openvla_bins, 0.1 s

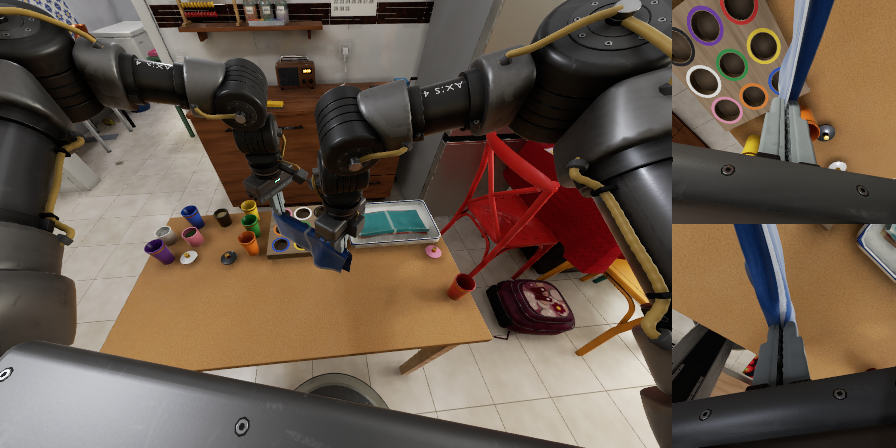R 11 49 514, 0 65 76, 59 -62 52, 2. L -150 -39 591, 1 65 76, -59 62 -52, 2. Base. Camera 634, 0 -65 -76

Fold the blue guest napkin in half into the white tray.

128 128 128 128 128 128 0 128 128 128 128 128 128 0 128 128 126
